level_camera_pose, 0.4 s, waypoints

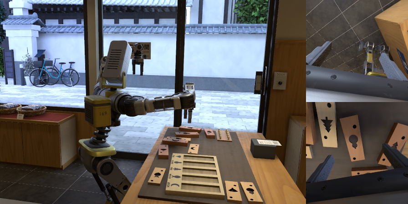R 231 434 1702, -2 100 -1, -10 1 100, 110. L -121 183 2176, 0 100 0, 55 0 -83, 110. Base. Camera 1403, 0 19 98, 100 -2 0
R558608675498600499490501600110 L470546794500600500555500417110 B500500500

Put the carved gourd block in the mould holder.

R559611673500600500494500600110
